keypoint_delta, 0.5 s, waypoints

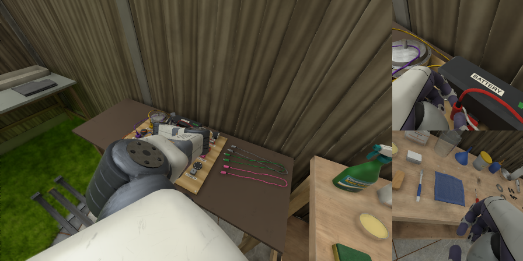R 538 356 -304, 0 100 0, 85 0 52, 6, tips 18 32 106, 18 62 108, 7 44 74, -10 40 66, -22 39 59. L -118 682 750, 60 74 31, 46 0 -89, 1, tips 19 -34 106, 19 -56 107, 7 -45 63, -10 -43 56, -22 -42 51. Base. Head 58 43. Camera 1558, 0 69 73, 100 0 0

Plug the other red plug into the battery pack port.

R499500500497499498505499503t500500500i500500500m500500500r500500500l500500500 L501529508510489501516489494t501485493i503514491m500500500r500500500l501500500 B500501500 E499500
